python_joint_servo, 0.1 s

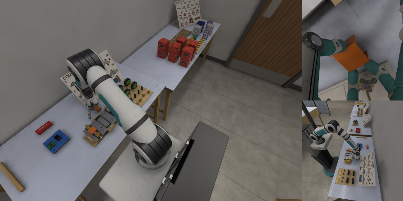R joints 10 54 89 0 37 -10, 639 -96 889, 0 0 -100, 100 1 0, 41, tips 0 -29 145, 95 -31 143, 16 23 145, -16 23 145, -96 -31 142. Torso joints 799. Base. Camera -16 125 1735, 32 -49 -81, -83 -55 0
arm.servo_j([0.166, 0.946, 1.547, 0.002, 0.645, -0.174])
arm.gripper.move(0.041)
arm.move_thumb(0.000, -0.029, 0.145)
arm.move_index(0.095, -0.031, 0.143)
arm.move_middle(0.016, 0.023, 0.145)
arm.move_ring(-0.016, 0.023, 0.145)
arm.move_little(-0.096, -0.031, 0.142)
torso.move(0.799)
base.move(0.000, 0.000, 0.000)

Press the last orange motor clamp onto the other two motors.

arm.servo_j([0.166, 0.904, 1.566, 0.001, 0.669, -0.178])
arm.gripper.move(0.026)
arm.move_thumb(0.000, -0.016, 0.139)
arm.move_index(0.091, -0.029, 0.144)
arm.move_middle(0.012, 0.013, 0.141)
arm.move_ring(-0.012, 0.014, 0.141)
arm.move_little(-0.094, -0.030, 0.143)
